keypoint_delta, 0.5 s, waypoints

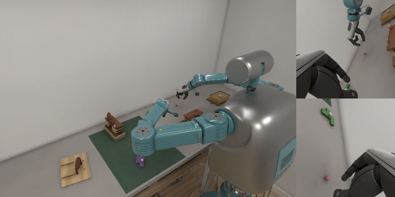R 264 759 1282, 8 94 34, -97 0 23, 12, tips 15 28 124, 15 66 125, 7 44 74. L 105 694 985, 2 94 33, -18 33 -93, 11, tips 15 -29 125, 16 -65 125, 6 -44 74. Base. Camera 844, 0 51 86, 100 -1 0

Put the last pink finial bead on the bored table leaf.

R458517506503501494514500498t500500500i500500500m500500499 L459498478513496513510497504t500500500i500500500m500500500 B500500500
